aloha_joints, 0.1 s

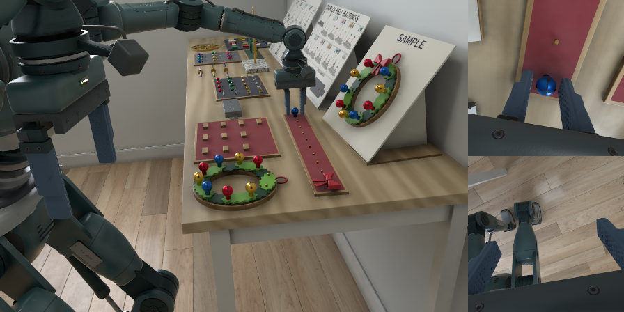R joints 115 79 -88 136 -67 105 -120, 281 -289 1044, 0 0 -100, 0 -100 0, 110. L joints 88 57 -108 56 100 -73 -83, 524 505 829, 0 0 -100, -99 -15 0, 31. Torso joints 361. Base. Camera 503 -670 1253, -13 89 -43, 99 11 -7
[1.532, 0.988, -1.886, 0.985, 1.747, -1.267, -1.444, 0.28, 2.005, 1.379, -1.535, 2.374, -1.172, 1.824, -2.093, 1.00, 0.361, 0.000, 0.000, 0.000]

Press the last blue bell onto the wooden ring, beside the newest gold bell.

[1.534, 0.989, -1.886, 0.986, 1.746, -1.268, -1.443, 0.10, 2.005, 1.380, -1.535, 2.374, -1.172, 1.824, -2.093, 1.00, 0.361, 0.000, 0.000, 0.000]
